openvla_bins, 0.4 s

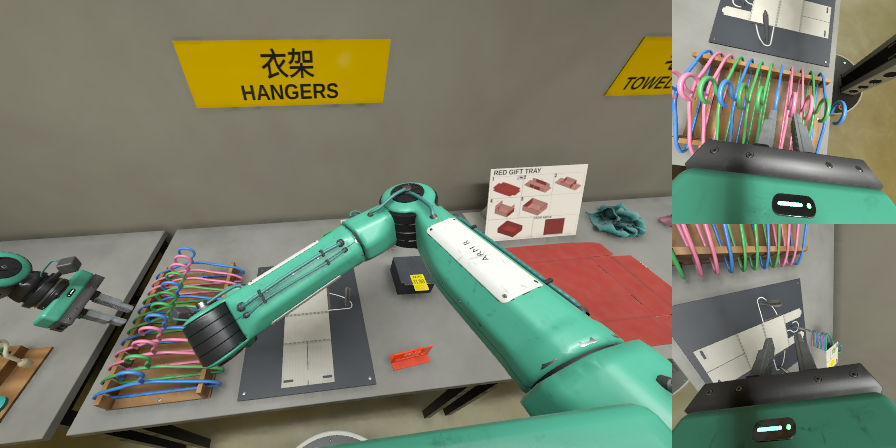R -189 188 562, -7 14 99, -8 -99 13, 30. L -500 212 564, 57 56 60, 11 67 -73, 22. Base. Camera 743, 0 -73 -68

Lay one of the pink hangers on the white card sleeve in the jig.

128 129 129 128 128 128 69 128 129 129 129 127 128 51 128 128 128
